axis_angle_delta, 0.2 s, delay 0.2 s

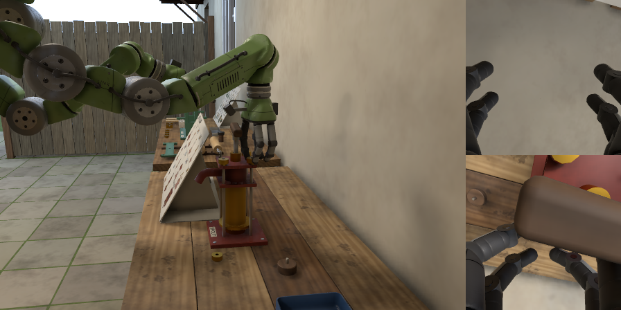R 650 -60 231, 0 0 -100, -13 99 0, 25, tips 18 -21 147, 18 20 147, -18 14 146, -18 -15 146. L 576 216 370, 89 18 -41, -20 98 0, 102, tips 19 59 146, 18 -59 147, -18 -59 147, -18 58 147. Base. Camera 323 -951 482, 27 93 -25, 96 -28 0

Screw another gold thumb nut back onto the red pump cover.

right position: 0.0 -0.1 0.0; rotation: 0.00 0.02 -1.00 5.3; gripper: 0.4; thumb: 0.0 3.9 -2.3; index: 0.0 -5.3 -3.8; middle: 0.0 -4.7 -3.8; ring: 0.0 4.8 -3.7
left position: 0.0 0.0 0.0; rotation: 0.48 -0.88 0.01 0.1; gripper: 10.3; thumb: 0.0 0.0 0.0; index: 0.0 0.0 0.0; middle: 0.0 0.0 0.0; ring: 0.0 0.0 0.0
base: 0.0 0.0 0.0
